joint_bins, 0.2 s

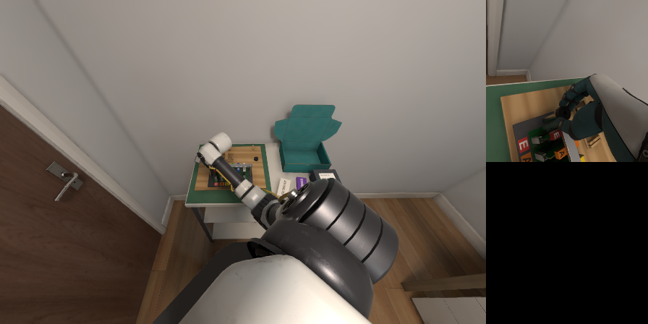R joints 16 16 93 16 -72 2, 526 -328 123, -1 1 -100, 100 -1 -1, 17, tips 16 31 124, 24 62 125, 6 63 125, -9 40 60, -21 39 55. Torso joints 456. Base. Head -47 49. Camera 44 -62 753, 44 -48 -76, -74 -68 0

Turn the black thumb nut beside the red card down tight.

132 103 118 55 121 205 6 128 128 128 128 128 128 128 128 128 128 128 127 128 128 127 128 128 128 128 128 128
